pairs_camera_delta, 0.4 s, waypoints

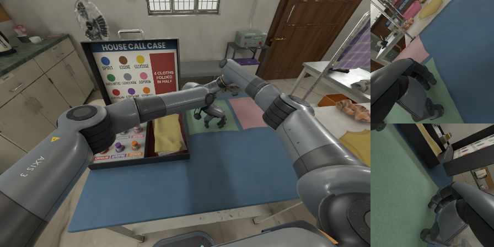R 118 -132 805, -8 44 89, -99 5 -11, 44, tips 16 16 123, 26 77 124, 6 76 125, -13 40 67. L 139 9 669, 1 64 77, -99 9 -6, 43, tips 17 -17 124, 26 -77 125, 6 -76 125, -13 -40 67. Base. Head -11 46. Camera 502, 0 -70 -72

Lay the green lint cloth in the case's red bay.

R: position x=+1 y=+1 z=+3 rotation rx=-0.3 ry=+0.0 rz=-0.2 grip=-26 thumb thumb_x=+2 thumb_y=+19 thumb_z=-3 index index_x=-1 index_y=-10 index_z=-1 middle middle_x=+0 middle_y=-8 middle_z=-2 ring ring_x=+0 ring_y=+0 ring_z=-3 | L: position x=-1 y=+2 z=+2 rotation rx=-0.2 ry=-0.2 rz=+0.3 grip=-25 thumb thumb_x=+1 thumb_y=-18 thumb_z=-3 index index_x=-1 index_y=+11 index_z=-2 middle middle_x=+0 middle_y=+8 middle_z=-2 ring ring_x=+0 ring_y=+0 ring_z=-3 | base forward=+0 left=+0 turn_left=+0.0
